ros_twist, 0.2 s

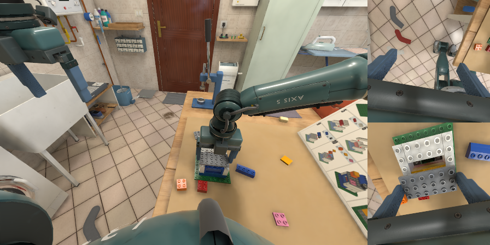R 385 -45 102, 0 0 -100, 5 -100 0, 95. L 333 328 336, 0 0 -100, 0 -100 0, 110. Base. Camera 112 14 487, 74 12 -66, 16 -99 0

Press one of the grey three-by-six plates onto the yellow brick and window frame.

right_twist: {linear: {x: 0.001, y: -0.004, z: -0.003}, angular: {x: 0.00, y: 0.00, z: 0.00}}
right_gripper: {position: 0.085}
left_twist: {linear: {x: 0.000, y: 0.000, z: 0.000}, angular: {x: 0.00, y: 0.00, z: 0.00}}
left_gripper: {position: 0.110}
cmd_vel: {linear: {x: 0.000, y: 0.000}, angular: {z: 0.00}}
